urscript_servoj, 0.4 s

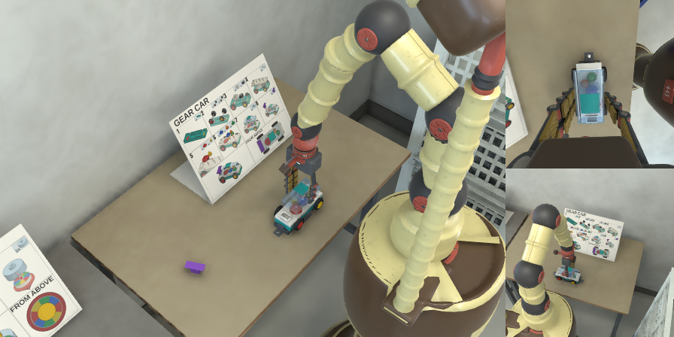R joints 2 5 43 114 1 19 88, 413 -14 93, -1 0 -100, -100 2 1, 58. Torso joints 279. Base. Camera -193 903 1446, 43 -50 -75, -76 -64 -1
servoj([0.0402, 0.0832, 0.7548, 1.9856, 0.0095, 0.3229, 1.5368])
rq_move(144)
set_torso([0.279])
set_base([0.000, 0.000, 0.0000])

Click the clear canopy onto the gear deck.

servoj([0.0372, 0.1045, 0.7677, 1.9737, 0.0065, 0.3017, 1.5340])
rq_move(164)
set_base([0.000, 0.000, -0.0002])
